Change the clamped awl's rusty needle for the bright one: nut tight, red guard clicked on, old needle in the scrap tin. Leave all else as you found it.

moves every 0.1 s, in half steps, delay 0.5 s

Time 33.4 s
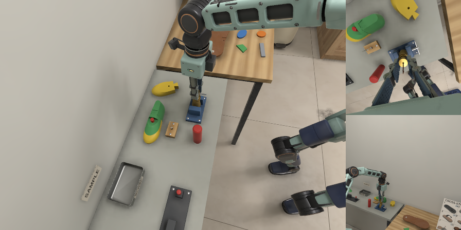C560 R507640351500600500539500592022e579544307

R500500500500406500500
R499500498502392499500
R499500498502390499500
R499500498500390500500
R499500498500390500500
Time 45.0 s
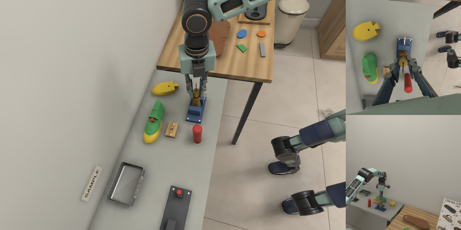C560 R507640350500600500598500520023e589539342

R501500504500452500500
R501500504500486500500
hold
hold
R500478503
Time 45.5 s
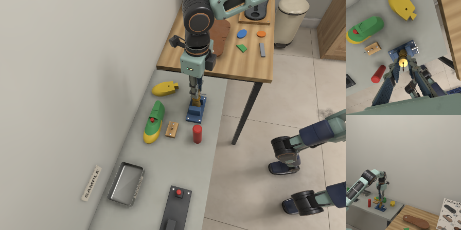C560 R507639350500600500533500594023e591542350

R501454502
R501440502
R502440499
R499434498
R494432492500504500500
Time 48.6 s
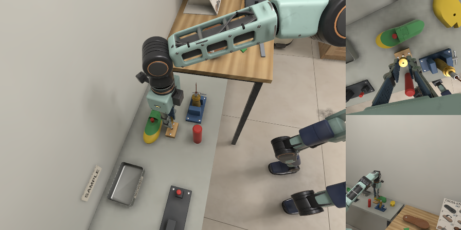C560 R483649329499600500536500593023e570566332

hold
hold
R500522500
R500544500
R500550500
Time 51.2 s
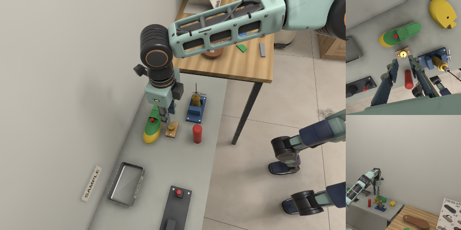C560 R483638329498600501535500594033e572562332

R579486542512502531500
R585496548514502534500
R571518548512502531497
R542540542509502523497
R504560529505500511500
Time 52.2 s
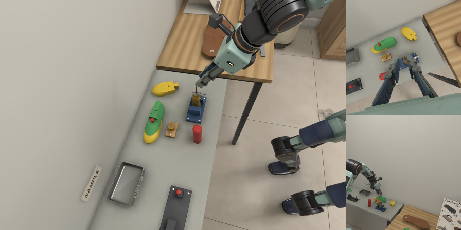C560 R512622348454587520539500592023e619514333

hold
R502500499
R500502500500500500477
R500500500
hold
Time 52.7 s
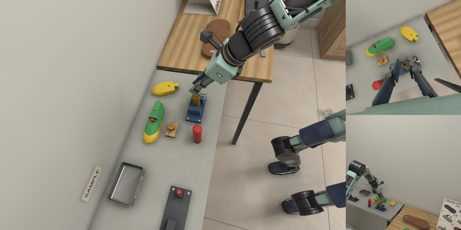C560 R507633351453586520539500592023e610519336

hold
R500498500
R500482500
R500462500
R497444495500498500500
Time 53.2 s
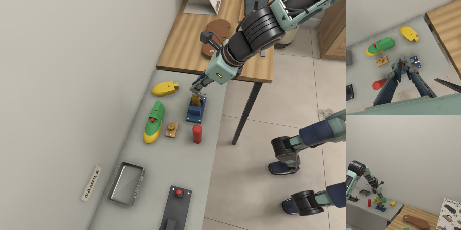C560 R507633351453586520539500592005e610519336

R490434485500494500500
R470460455499480498500
R449498424497466500500
R434526407498460501500
R431534402498456504500
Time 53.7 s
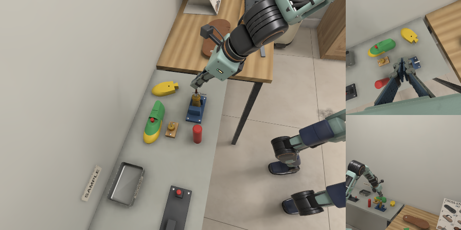C560 R507628351453586520539500592001e612518336

R432536401499456506500
R434536402497456507500
R434534402499458508500
R436534406500460510500e440572526
R444530417500464510500e445574526
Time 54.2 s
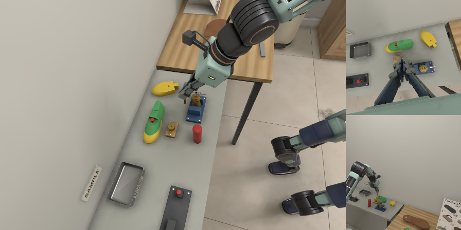C560 R495624334450587506514501599001e609521339

R452526431498468511500e454572525
R464518449499476508500e467558519
R476514466499486506500e478544513
R487506482
R497502495498498501500
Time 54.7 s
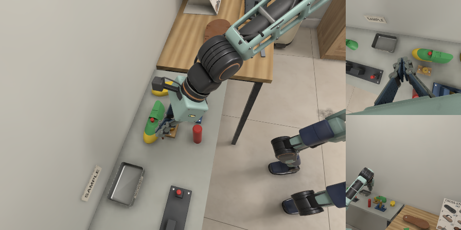C560 R477633308447584485475501597001e592537345

hold
hold
R478506483497500507500
R455514464494500516500
R434522449491500521500
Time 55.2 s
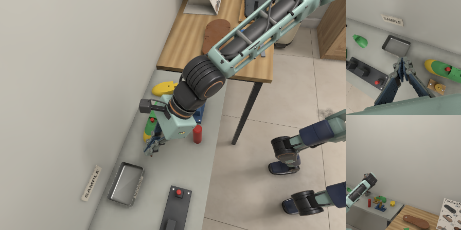C560 R470637297446581477460500592001e583551349

R425524443488500525500
R425532445488500525500
R431542448492500523500
R447552464494500516500
R462554478497500510500
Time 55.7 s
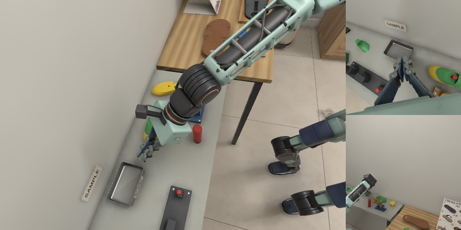C560 R464639293440576474460500592001e581554347

R474552487
R483540493
R492520499
R498506501
hold
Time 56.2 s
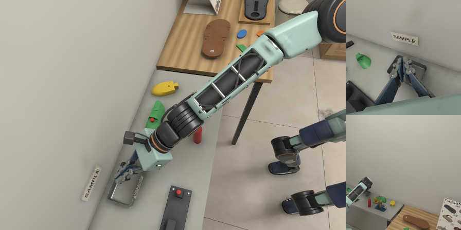C560 R447650280428562468459500591001e571567335

hold
R500500500500500500518
hold
hold
hold
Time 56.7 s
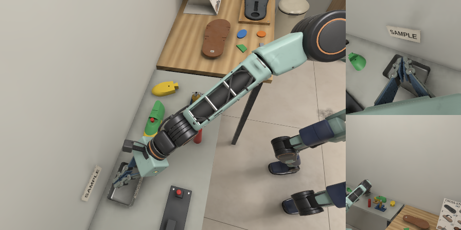C560 R444657279427561468459500591001e567575331

hold
hold
R500496500
R500472500
R501444502499502498500
R504418502496506498500
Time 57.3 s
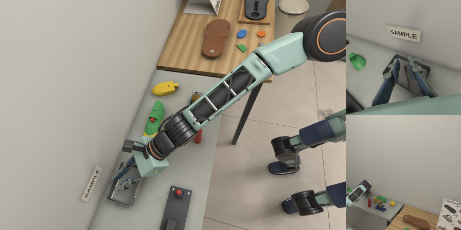C560 R444657279427561468459500591024e567575331

R507406507491512494500
R520416518477530482500
R532434531461548469500
R542456539451564461500
R547472545446576458500
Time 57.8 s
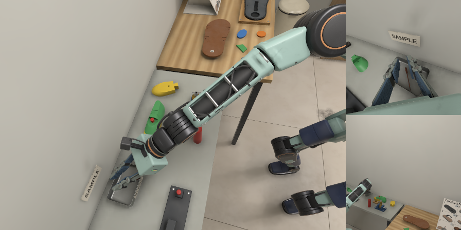C560 R444651279427561468460500592024e568572332

R547482545446582462500
R548486547447588466500
R548488547449588470500
R549492549450590474500
R550496550449594477500
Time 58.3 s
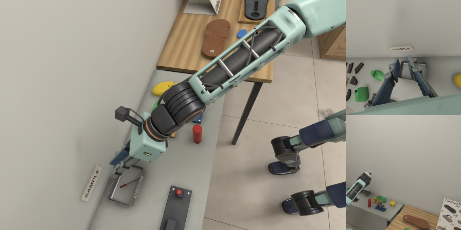C560 R450631285431568476497530595024e576554333

R550500550450594481500
R550506550450592484500
R553512551448592488500
R551516552447592491500
R551520552448592495500
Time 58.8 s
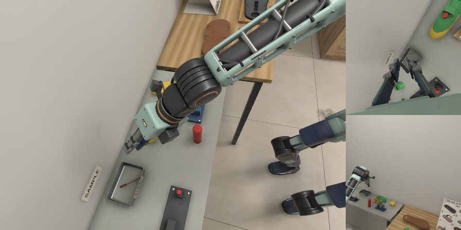C560 R463627298440580492570557543024e584539325

R553526553449592497500
R553528553448592500500
R545532549452586502500
R535542546458578503500
R510554532471556501500
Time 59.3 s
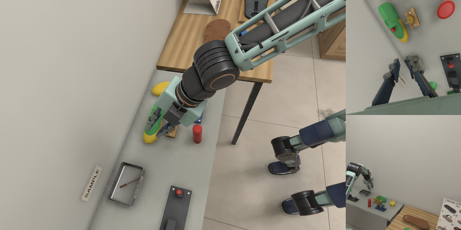C560 R477629312448585501572544447024e592529321

R489564520483530500500
R474566508493512500500
R470562506
R471550501
R480536502
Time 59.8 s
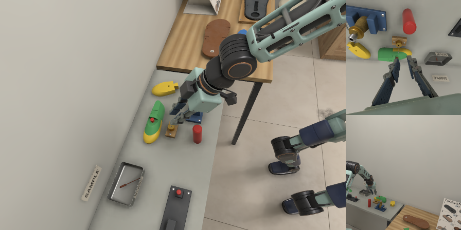C560 R490637326449586504505508400024e597525318

R490516500
hold
hold
hold
R500502500500500500476
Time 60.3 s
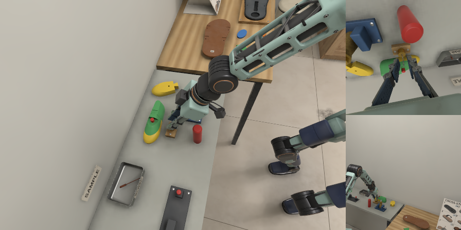C560 R484654329450586505490500400024e586535319

hold
hold
hold
hold
hold
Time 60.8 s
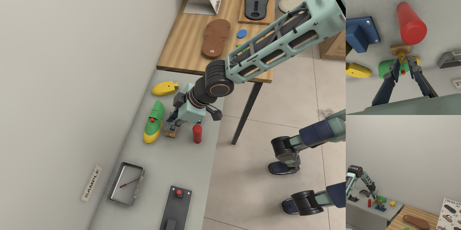C560 R483656329449586505491500400024e584537319

R500496500
R500480500
R502462499
R502436499
R501414502
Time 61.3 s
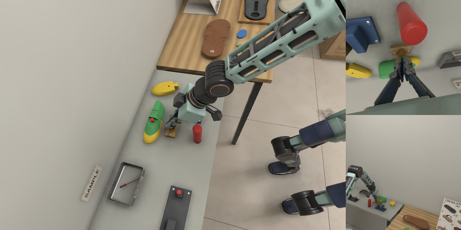C560 R483656329449586505490500400001e584537319

R507400507500502500500
R516398516500504500500
R534410535500508500500
R554434552499510498500
R569464566499512498500
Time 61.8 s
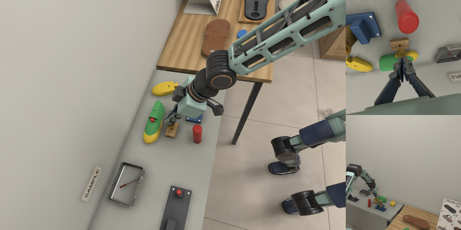C560 R483646329449586505491500400001e588533319

R574488570500514500500
R569502566502514499500
R557510553502512499500
R534522535
R516530516500504500500
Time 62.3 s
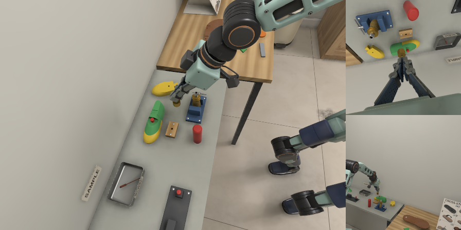C560 R492623337450586508484500401001e602521320

R502524503
hold
R500498500
hold
hold
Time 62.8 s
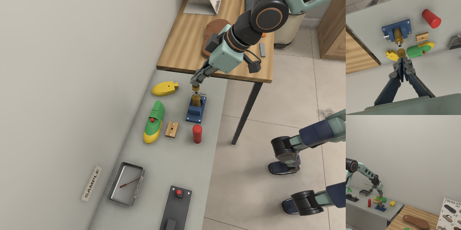C560 R507625351450586513475500403001e612515322

hold
R500502500
R500506500
R500510500
R500512500
R500512500
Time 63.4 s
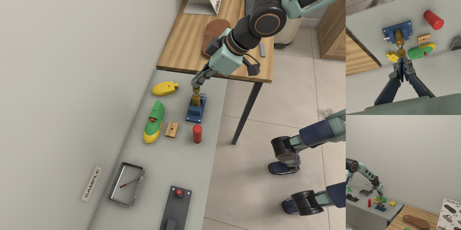C560 R507627351451586513474500403001e611516323

R500512500
R500510500
R500510500
R500510500
R500510500
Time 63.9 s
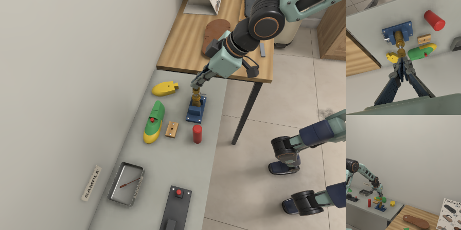C560 R507629351451586513474500403001e610516323

R500508500
hold
hold
hold
R500500500499500498528
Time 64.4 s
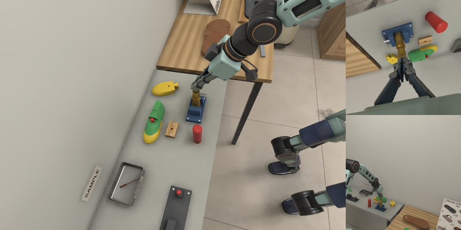C560 R507632351451586513474500403001e609517323

hold
R500502500500500500500
hold
R500500500
hold
R500498500502488496500
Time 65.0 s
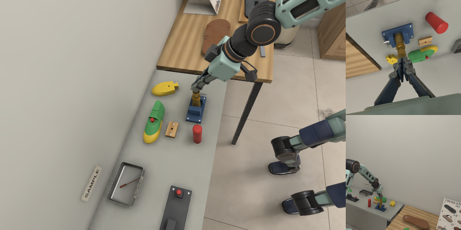C560 R507633351451586513474500403006e608518324

R500500500508466487500
R498502501512442479500
R498502501515422472500
R498500501518410470500
R500500500519402472500
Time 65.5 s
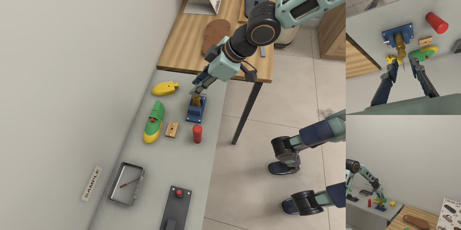C560 R507633351451586513475500403034e608518324

R500502500519402475500
R501502502519400475500
R500506500518400477500
R500506500518400480500
R500508500517398486500
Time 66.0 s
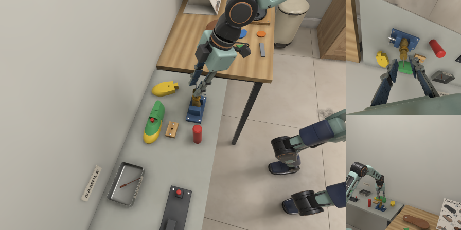C560 R507633351469595498541511409034e605523337

R500508500514398488500
R500510500511396492500
R500512500507398495500
R500512500503398498500e498520528
R500514500502396499500
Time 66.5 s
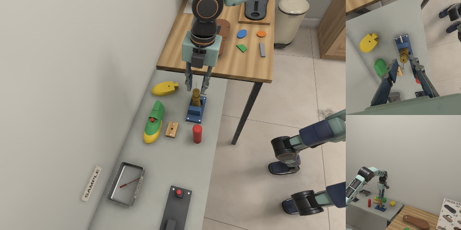C560 R507634351494600496598505481034e595535345

R500514503500402500500
R500512500500414500500
R500510500500432500500
R500506500500452500500
R500502500500472500500
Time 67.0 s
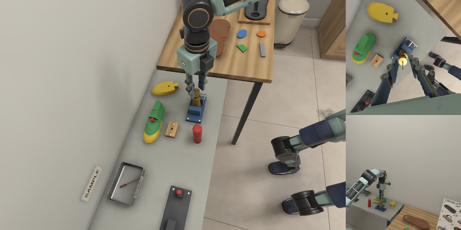C560 R507637351500600501571499570034e591541349

R500500500500488500500
hold
hold
hold
R499500498500502500496
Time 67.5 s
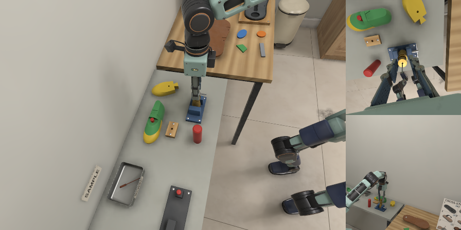C560 R507639351500600500514500599034e591545354

R500502497500502500466
R500502497500500500500
hold
hold
R501500502500508500500
R500500500500546500500
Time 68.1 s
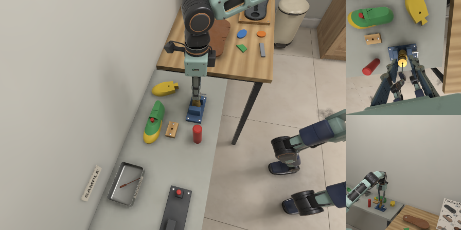C560 R507639351500600500512500599034e591545355

R500500500500586500500
R500500500498606501500
R501500502498608501500
R501500502500610500500
R501498502500610500500
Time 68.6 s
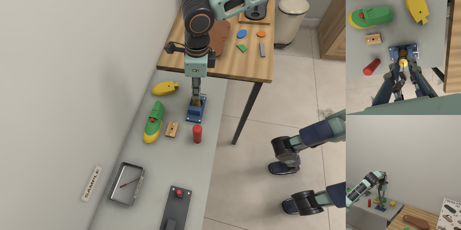C560 R507640350500600500514500599022e591545354

R501498502498610501500
R501498502498610501500
R501498502500608500500
R501498502500610500500
R501498502501610502500
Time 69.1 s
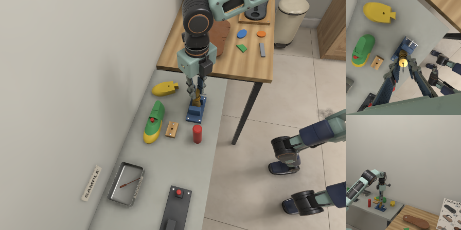C560 R507640350500600500587500549022e590542348

R503498500501612502500
R503498500498610501500e499492481
R503500500498610501500
R503500500500612500500
R504500499500610500500
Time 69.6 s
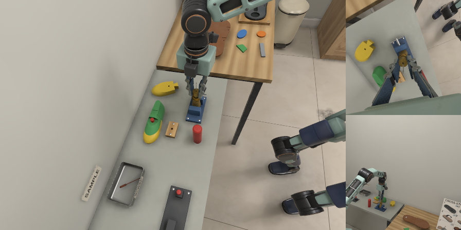C560 R506640350500600500587500451022e588539341

R504500499500608500500
R503500498500610500500
R503500498499610498500
R503500498497610500500
R503500498498610501500
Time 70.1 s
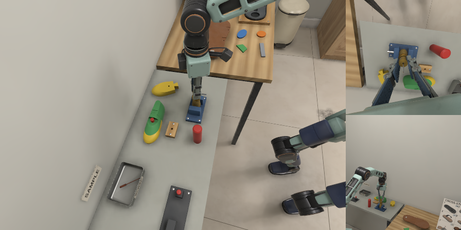C560 R506640351500600500502500400022e587538335

R502500496498608501500
R502500496498610501500
R502500496498610501500
R502500496498608501500
R502500496498608501500
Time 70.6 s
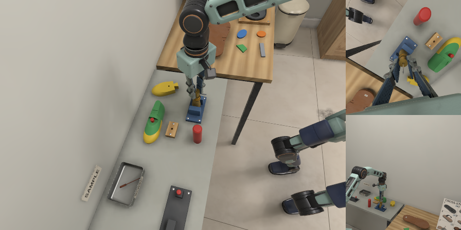C560 R506640351500600500416500446022e585538327

R502500496498610501500
R501500494498610501500
R501500494498610501500
R501500494500610500500
R499500496500608500500e495508479
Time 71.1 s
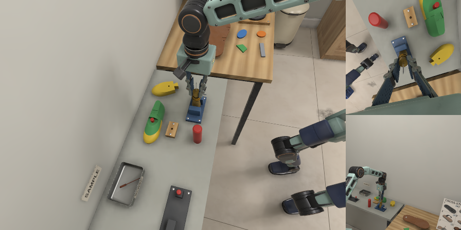C560 R507640351500600500410500544022e583539320

R500500497500602500500
R500500497500564500500
R500500497500524500500
hold
hold
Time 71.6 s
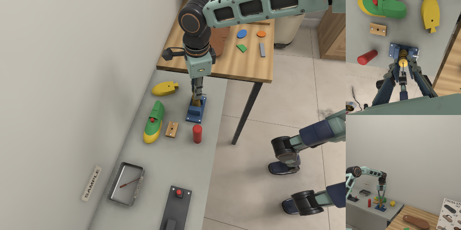C560 R507640351500600500491500600022e581541313

R500500497500498500511
hold
hold
hold
R500500500500492500500
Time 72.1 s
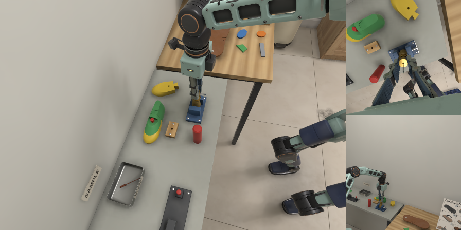C560 R507640351500600500539500592022e580542311

R500500500500456500500
R500500500500414500500
R501500502500394500500
R501500502500392500500
R500500503500392500500
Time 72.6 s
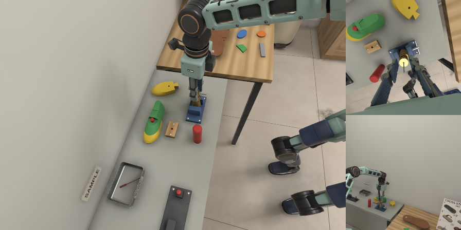C560 R507640350500600500539500592033e580542311

R498500501502390499500
R500498500502388499500
R500498500500390500500
R500500500500392500500
R500502500500390500500
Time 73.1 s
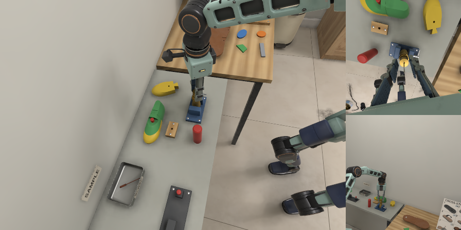C560 R507640350500600500467500594033e582540315

R500500500500390500500
R501500502500390500500
R500500500502392499500
R500500500502392499500
R500500500500392500500
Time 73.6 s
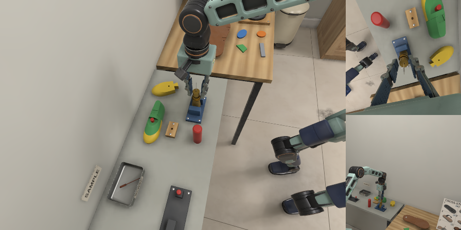C560 R507640351500600500402500521033e584538322

R501500502500390500500
R500498500502390499500
R500500500502390499500e506504533
R500500500502390499500
R500500503500392500500
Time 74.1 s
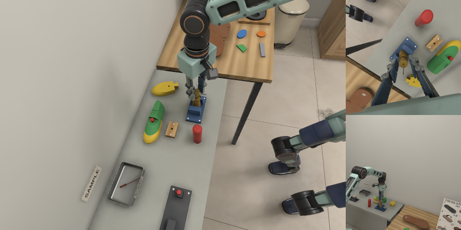C560 R507640350500600500432500427033e586537329

R500500500500390500500
R500502500502390499500
R500502500502390499500
R500500500502390499500
R501498502502392499500
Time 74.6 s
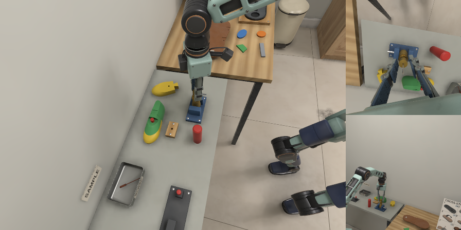C560 R507640351500600500527500404033e588538336

R500500500500392500500
R500502500500390500500
R500502500502390499500
R500500500502388499500
R500500500502390499500e505518531
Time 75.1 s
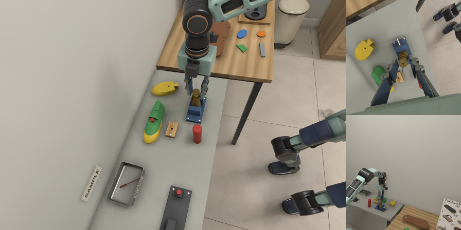C560 R507640351500600500596500473033e589539343

R501500502502392499500
R500500500500398500500
R500500500499436498500
hold
R500500500500498500500
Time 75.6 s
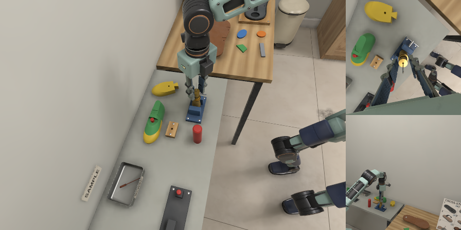C560 R507640350500600500573500569033e590542350

hold
hold
R498500501500500500467
hold
hold
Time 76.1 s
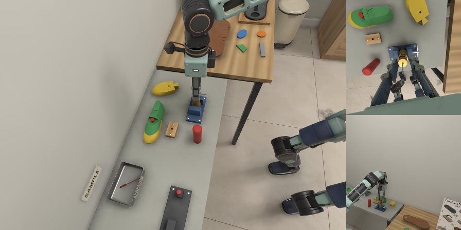C560 R507640351500600500512500599033e591546355

hold
hold
hold
R501500502500508500500
R501500502500546500500
